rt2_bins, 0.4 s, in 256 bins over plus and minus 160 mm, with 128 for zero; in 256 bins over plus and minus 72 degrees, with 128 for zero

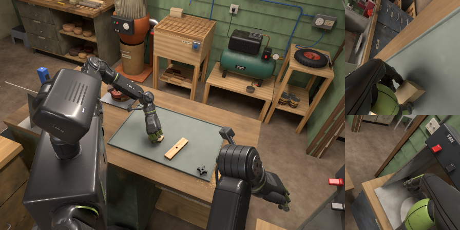R 490 -198 430, 0 0 -100, 100 0 0, 96, tips 15 -12 123, 21 106 124, 4 106 125, -13 107 122, -28 104 102. L 324 399 24, 32 -9 -94, 12 99 -5, 20, tips 15 -22 124, 16 -70 126, 6 -43 74, -10 -40 66, -22 -39 59. Base. Camera 185 -458 991, 18 72 -67, 98 -19 7

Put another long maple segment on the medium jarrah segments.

0 128 128 128 128 128 128 0 128 128 128 128 128 128 128 128 128 128 128 128 128 128 128 128 128 129 128 128 128 245 129 116 125 129 139 124 128 128 126 128 128 126 129 127 126 128 128 128
